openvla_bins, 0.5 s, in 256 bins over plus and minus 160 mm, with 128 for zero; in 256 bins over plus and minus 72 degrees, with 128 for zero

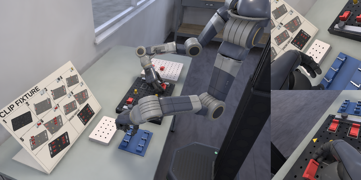R 160 -23 1189, 64 62 45, -16 68 -71, 51, tips 15 14 124, 23 79 126, 7 80 125, -10 40 66, -21 39 59. L -23 171 829, -1 81 59, 70 43 -58, 20, tips 15 -29 124, 24 -64 125, 6 -64 125, -10 -40 66, -22 -39 59. Base. Camera 709, 1 -81 -59

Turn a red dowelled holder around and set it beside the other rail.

128 128 129 128 128 128 106 128 131 128 128 124 128 128 123 127 128 128 128 128 128 128 128 128 128 128 128 128 52 128 128 128 128 128 128 128 128 128 128 128 128 128 128 128 128 128 128
